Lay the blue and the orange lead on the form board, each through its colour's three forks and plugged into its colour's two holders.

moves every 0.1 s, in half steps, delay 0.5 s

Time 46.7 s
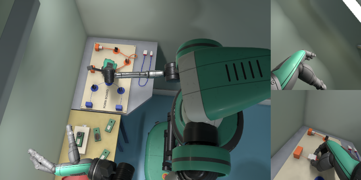C566 R436846441466593511521496598006t517532624i517563625m507545563r490543556l478542551e533805411 L430681296442499582582499558096t515512623i521394624m504394625r487393622l472396602e485763246

R500500500
hold
hold
hold
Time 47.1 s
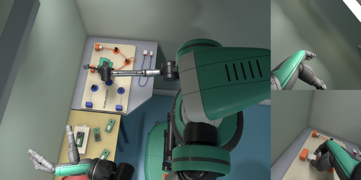C566 R431845442465593509517497598006t517532624i517563625m507545563r490543556l478542551e529803412 L430681295442499582582499558096t515512623i521394624m504394625r487393622l472396602e485763246

hold
R498498499502504501500
R496498499502506501500
R488498499
R486500500
R490500500
hold
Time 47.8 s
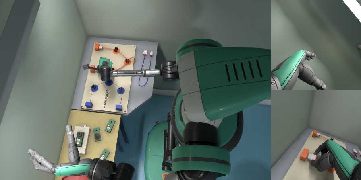C566 R431845443465593509518497598006t517532624i517563625m507545563r490543556l478542551e529803412 L430681295442499582582499558096t515512623i521394624m504394625r487393622l472396602e485763246

R497500501499500502500
hold
Rt503529487i504469485
hold
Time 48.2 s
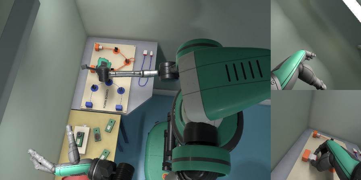C566 R429845442465593511520496598006t517532624i517563625m507545563r490543556l478542551e526803411 L430681295442499582582499558096t515512623i521394624m504394625r487393622l472396602e485763246

hold
R491500499502508501500e483494500
R484502499501518503500t504530486i505468484e468486500
R479502498501520503500e464484500
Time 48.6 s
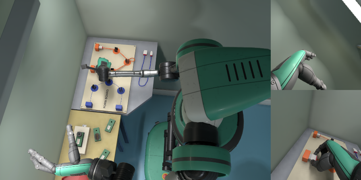C566 R429845443465593510521497598006t516532624i517563625m507545563r490543556l478542551e526803411 L431681296442499582582499558096t515512623i521394624m504394625r487393622l472396602e485763246

R478500497502516501500e464482500
R479500495500510500500t509530487i506468485e471484500
R479500495499504502500e477486502
R481502497e484492502
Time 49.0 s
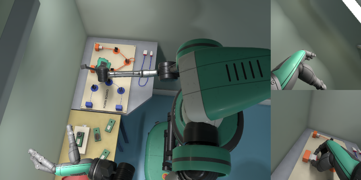C566 R428845443465593512525496597006t514533624i517563625m507545563r490543556l478542551e525802411 L431681296442499582582499558096t515512623i521394624m504394625r487393622l472396602e485763246

R483502496t510528489
R487502501
R491502506499494502500
R496502507499486502500t511528488i506466483
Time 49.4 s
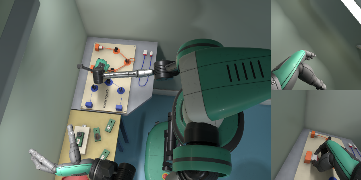C566 R426845442466593517536496593005t511534623i515564625m507545563r490543556l478542551e519799411 L431681295442499582582499558096t515512623i521394624m504394625r487393622l472396602e485763246

R502504504500478500500
R505504503500476500500
R503502502500480500500
R502502501t507530487i506468485
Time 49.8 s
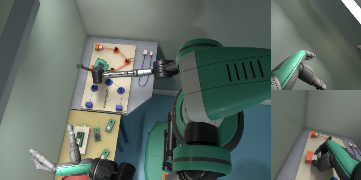C566 R426845442466593516535496593005t511534623i515564625m507545563r490543556l478542551e518798411 L431681295442499582582499558096t515512623i521394624m504394625r487393622l472396602e485763246

hold
hold
hold
hold
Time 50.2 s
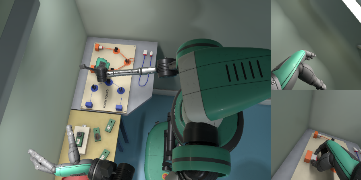C566 R427845443464593511521497598006t516533624i516563625m507545563r490543556l478542551e523800415 L430681295442499582582499558096t515512623i521394624m504394625r487393622l472396602e485763246

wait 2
Rt502516495i503483495
Rt499500500i500499500
Rt500499500i500501500
Rt500499500i500501500
Rt501499500i500502500
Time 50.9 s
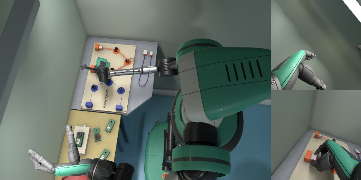C566 R427845443463592510518496598006t517533624i515563625m507545563r490543556l478542551e525801416 L430681295442499582582499558096t515512623i521394624m504394625r487393622l472396602e485763246

Rt500498500i500502500
Rt500492500i500506500m500499504r500499504l500499503
Rt499493500i500505500m500498507
Rt499496500i500502500m500498507r500498507l501498506
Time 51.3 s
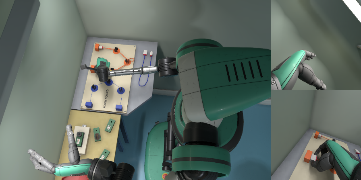C566 R427845443463593510519496598010t516530625i515565625m507545563r490543556l478542551e525801416 L430681295442499582582499558096t515512623i521394624m504394625r487393622l472396602e485763246

Rm500500506l500500503
Rm500501504r500501503l500500503
Rm500500502r500500502l500500502
Rm500501502r500500502
hold
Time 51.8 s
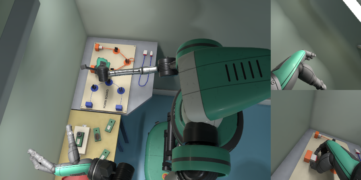C566 R427845443464593510519496598018t516524625i515570625m507543567r490542559l478541553e525801416 L430681295442499582582499558096t515512623i521394624m504394625r487393622l472396602e485763246

Rr500499501l501500501
R500494500r500499501
R503482499l500499501
R511470502500504500500t500502500l500499501
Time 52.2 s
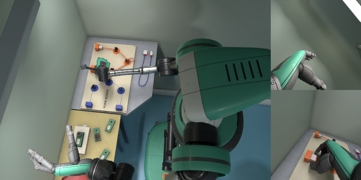C566 R427845443463593510519496598019t516523625i515570625m507543573r490541565l478540558e525801416 L430681295442499582582499558096t515512623i521394624m504394625r487393622l472396602e485763246

R523462506500510500500t500510498i501491498m500500499r500500499l500499500
R538466509499518502500t499503500i499498500m499500500r500501500l501500500
R553482511499528502500t500506499i500495499
R561494513500536500500t501516495i502485495m500500498r500500498l500501498
R565498515500538500500t500502500i500498500m500499500r500499500l500500501e519508496
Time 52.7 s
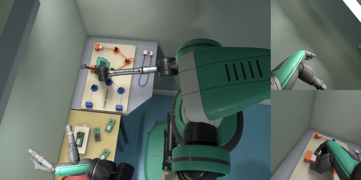C566 R427843443463593510519496598019t516523625i515570625m507544574r490540566l479540559e525801416 L430681295442499582582499558096t515512623i521394624m504394625r487393622l472396602e485763246

R564498516500536500500t499493502i499506502m500500501r500500501
R564498516500536500500
R563498514498536499500
R562496515500538500500
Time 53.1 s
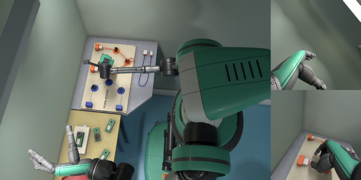C566 R435837445464592515532497595011t515529624i515566625m506544574r490541566l479539559e529802416 L430681295442499582582499558096t515512623i521394624m504394625r487393622l472396602e485763246

R562498515500538500500
R562496515500536500500e515510471
R562496515500536500500e510514446
R560496514500536500500e503512432
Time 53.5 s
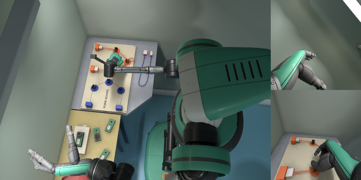C566 R449836448469592524556498583011t515529624i515565625m506544574r490540566l479539560e534804415 L430681296442499582582499558096t515512623i521394624m504394625r487393622l472396602e485763246

R562500515501536498500e498508431
R562500515501536498500e497504440
R564504516500536500500e496502449
R565508518500536500500e497500457
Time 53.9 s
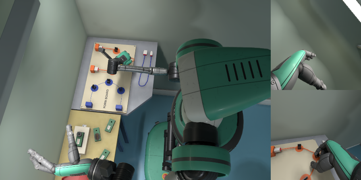C566 R463836452476592531577498564013t515527625i515566625m506544574r490540566l479539560e538806411 L430681296442499582582499558096t515512623i521394624m504394625r487393622l472396602e485763246

R565512518500536500500e496498466
R567514519500536500500e498498474
R567516519501536498500e499498480
R565516518501534498500e497498486
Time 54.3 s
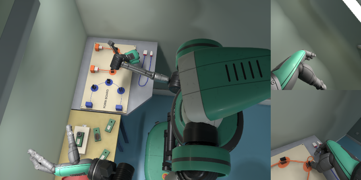C566 R478835455485592536591499541013t515527625i515566625m506544574r490540566l479539560e539808397 L430681295442499582582499558096t515512623i521394624m504394625r487393622l472396602e485763246

R553514514500528500500e498498492
R537510510500520500500e498500496
R520506506500512500500
hold
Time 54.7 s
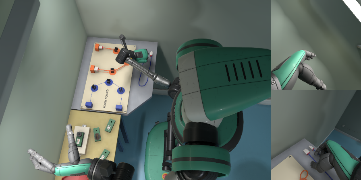C566 R493838459495592538599500515013t515527625i515566625m506544574r490540566l479539560e538808389 L430681295442499582582499558096t515512623i521394624m504394625r487393622l472396602e485763246

hold
hold
hold
hold
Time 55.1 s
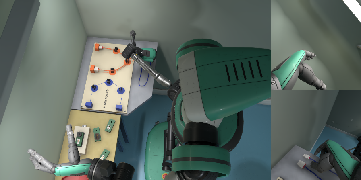C566 R505841462503592539600500494013t515527625i515566625m506544574r490540566l479539560e538808386 L430681295442499582582499558096t515512623i521394624m504394625r487393622l472396602e485763246

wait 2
R504506508
R509514516e512502515
R510524524e520504528
R513530528502500501500e523506535
R510532521e522506532
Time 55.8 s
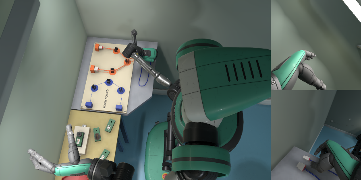C566 R506841462504592538600500492013t515527625i515566625m506544574r490540566l479539560e538808386 L430681295442499582582499558096t515512623i521394624m504394625r487393622l472396602e485763246

R505530511500500500500e520504528
R502526504e515502520
R500520500e511500512
R501510498
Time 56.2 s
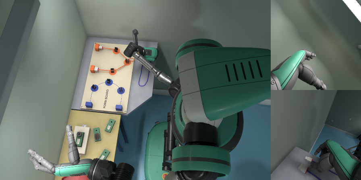C566 R507845466504592539600500492013t515527625i515566625m506544574r490540566l479539560e540808390 L430681295442499582582499558096t515512623i521394624m504394625r487393622l472396602e485763246

R501504498
hold
Rt500504500i500498500
Rt499506500i500496500
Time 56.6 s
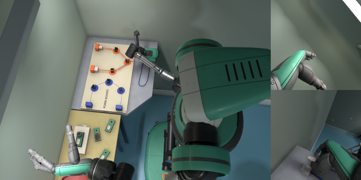C566 R508852468504592539600499492013t515527625i515566625m506544574r490540566l479539560e544809396 L430681296442499582582499558096t515512623i521394624m504394625r487393622l472396602e485763246

Ri500496500
Rt499507499i500496500
Rt499507499i500495500
Ri500495500
Rt499501500i500498500
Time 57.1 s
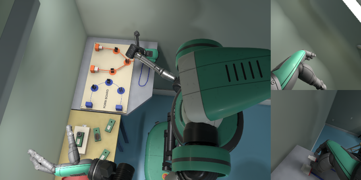C566 R508852468503592539600500492012t516528625i515566625m506544574r490540566l479539560e545809396 L430681295442499582582499558096t515512623i521394624m504394625r487393622l472396602e485763246

Rt500513496i502488496m500500499r500500498l500500498
Rt501525490i504477490m500500497r500500497l500500497
Rt503533484i506470484
Rm500500497r500500497l501500497
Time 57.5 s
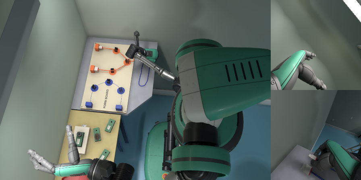C566 R508852468503592539600500492004t516533625i515561626m506544574r490540566l479539560e545809396 L430681295442499582582499558096t515512623i521394624m504394625r487393622l472396602e485763246

Rt505531485i502468482m500500497r500500497
Ri505468483m500500497l501501498
Ri506469483m500500497r500500497l500500498
hold
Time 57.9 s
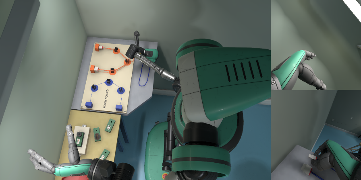C566 R508852468503592539600500492001t516535624i518558626m506544573r490540565l479539558e545809396 L430681295442499582582499558096t515512623i521394624m504394625r487393622l472396602e485763246

R500500500m500500497r500500497l500500498
R500490500
R500476500t506531485m500500497r499501498l500501498
R497460498500492500500t505525490i505475489m500500497e500500490
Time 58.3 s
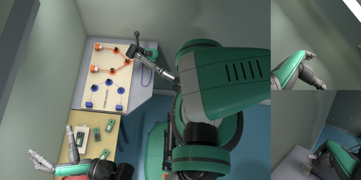C566 R508852468503592539600500492000t515536624i516558625m506544569r491540561l479540555e545809396 L430681295442499582582499558096t515512623i521394624m504394625r487393622l472396602e485763246

R494452494500484500500t504517494i503483493r500501498l500501498e502500482
R491464489500474500500t504514495i503485494m500501498r500501499l500501499e525502495
R486480488500466500500e546502514
R485488487500462500500t502515495r499502500l500501500e549502514
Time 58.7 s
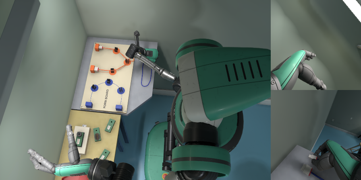C566 R508851468503592539600500492000t515536624i516558625m506544566r491540558l479540553e545809396 L430681295442499582582499558096t515512623i521394624m504394625r487393622l472396602e485763246

R485490487500462500500e545500509
R485488487500462500500e546498514
R483488486500462500500e543496515
R483488489500462500500e541494511
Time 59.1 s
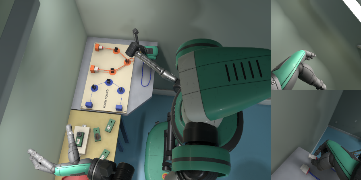C566 R507843467499592539600500503001t516535624i516559625m506545563r490541556l478541551e547809395 L430681295442499582582499558096t515512623i521394624m504394625r487393622l472396602e485763246

R483488489500462500500e538494509
R483488489500462500500e539492510
R485488487500462500500
R485488490499462502500
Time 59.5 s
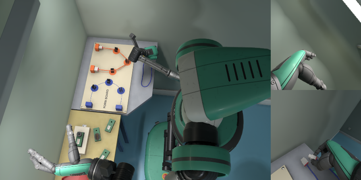C566 R503840464488592537595500532002t517535624i517558625m506545562r489543556l478542551e558809398 L430681296442499582582499558096t515512623i521394624m504394625r487393622l472396602e485763246

R485488490499462502500e544486532
R483488489500462500500e546480550
R483488489500462500500e540478541
R483488489500462500500e535480526
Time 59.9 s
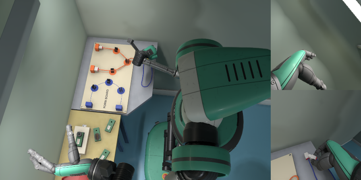C566 R498838461478592533582499558002t517535624i517558625m506545562r489543556l478542551e566808400 L430681295442499582582499558096t515512623i521394624m504394625r487393622l472396602e485763246

R483488489500462500500e530486509
R483488489500462500500e529488507
R482488490499462502500
R482488490499462502500
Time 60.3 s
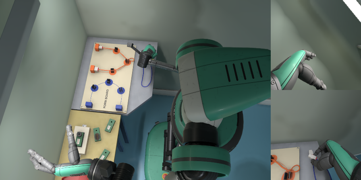C566 R494835459470592525561499579002t517535624i517558625m506545562r489543556l478542551e575805406 L430681295442499582582499558096t515512623i521394624m504394625r487393622l472396602e485763246

R483488489500462500500
R481490485500462500500
R478494483499462502500e519476532
R476498479499462502500
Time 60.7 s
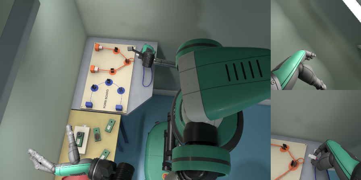C566 R490832456464592515536499593002t517535624i517558625m506545562r489543556l478542551e582801410 L430681295442499582582499558096t515512623i521394624m504394625r487393622l472396602e485763246

R474500475500460500500t503517494i502484494
R473502472500460500500t502516495i501485495
R472504469500462500500t502519493i502482493
R471506468499462502500t503522492i504479491e499480538
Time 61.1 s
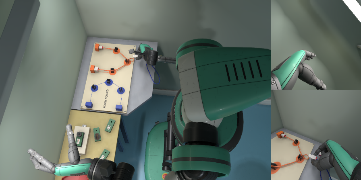C566 R486830452461592504508499600002t517535624i517558625m506545562r489543556l478542551e587797415 L430681296442499582582499558096t515512623i521394624m504394625r487393622l472396602e485763246

R471506468499462502500t502520493i504480492r500500499
R471504468500462500500t502521492i502478490
R471504468500462500500t503524490i499474487
R468506469499462502500t505527488i502471485
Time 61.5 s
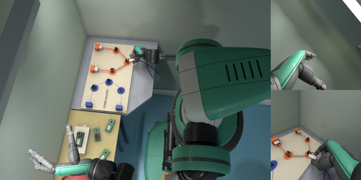C566 R480830447462592492478499598002t517535624i516559625m506545562r489543556l478542551e590793422 L430681295442499582582499558096t515512623i521394624m504394625r487393622l472396602e485763246

R468504469499462502500t506530486i506470484
R471504468500462500500t505532485i506469484e470472552
R471506468500462500500e467470553
R471506468499460502500
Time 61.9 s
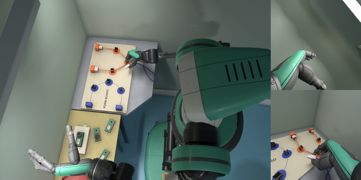C566 R473831439466592482451499587001t516536624i519559626m506545562r490543556l478542551e588789430 L430681295442499582582499558096t515512623i521394624m504394625r487393622l472396602e485763246

R474506468497460501500
R480506469500462500500
R486506471500462500500t501531485
R491508470498462499500
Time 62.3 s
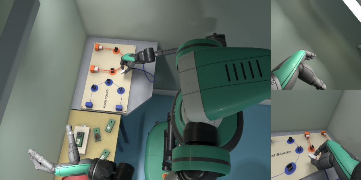C566 R467833432472592473428499570001t519536624i516558625m506545562r490543556l478542551e583784440 L430681295442499582582499558096t515512623i521394624m504394625r487393622l472396602e485763246

R499508470500462500500
R503508471499462502500
R506508470497462501500
R509510472498462499500
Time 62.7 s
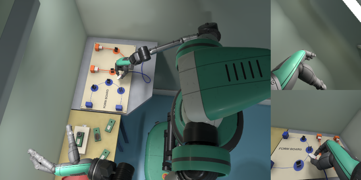C566 R461834424481592466411499545001t520536624i516558625m506545562r490543556l478542551e574778450 L430681296442499582582499558096t515512623i521394624m504394625r487393622l472396602e485763246

R509510472500462500500
R507508471499460502500
R507508471500460500500
R509508470500462500500t500531485i507468483
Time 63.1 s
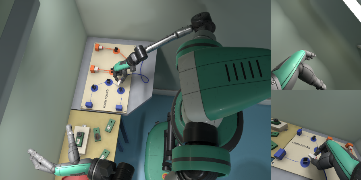C566 R461836417493592462401499514001t519536624i516558625m506545562r490543556l478542551e563766460 L430681296442499582582499558096t515512623i521394624m504394625r487393622l472396602e485763246

R509510470500462500500t499528487i506471485
R507508476500470500500t498520492i504478491
R502504482499480502500t498513495i503484494
R501502491500490500500t498514495
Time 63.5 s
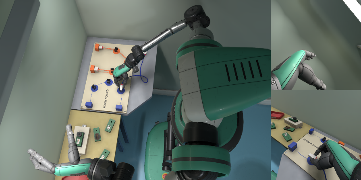C566 R463838411504592461401499489001t519536624i516558625m506545562r490543556l478542551e558763462 L430681296442499582582499558096t515512623i521394624m504394625r487393622l472396602e485763246

R501500498500496500500
Rt501515495i502484494
hold
R500498500
